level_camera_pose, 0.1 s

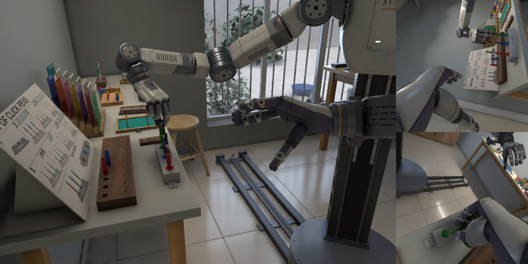R -132 330 866, 0 100 0, 77 0 -64, 7, tips 15 35 125, 24 57 126, 6 57 126, -10 40 66, -22 39 60. L 105 245 519, -83 52 -19, 47 49 -74, 96, tips 15 12 123, 21 -106 124, 4 -106 125, -13 -107 122, -28 -104 102. Base. Camera 453, -1 39 92, 100 4 0
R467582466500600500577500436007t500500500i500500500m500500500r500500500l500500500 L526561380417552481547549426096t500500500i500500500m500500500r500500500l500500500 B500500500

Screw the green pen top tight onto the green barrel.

R467582466500600500577500436000t501507497i499497499m500496498r500500498l501500498
